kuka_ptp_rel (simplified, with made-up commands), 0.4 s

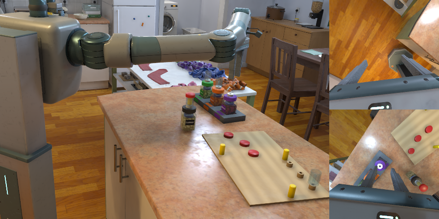R joints 101 68 -90 76 -90 102 111, 588 -619 222, 0 -2 -100, -97 22 0, 50. L joints -27 130 40 123 123 -77 52, 457 311 306, 0 0 -100, 0 -100 0, 128. Torso joints 764. Base. Camera -928 -935 668, 85 36 -39, 41 -91 5

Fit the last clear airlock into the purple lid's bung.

R: PTP_REL {A1 -0.47, A2 10.15, A3 0.95, A4 3.80, A5 -2.65, A6 0.16, A7 -7.82}
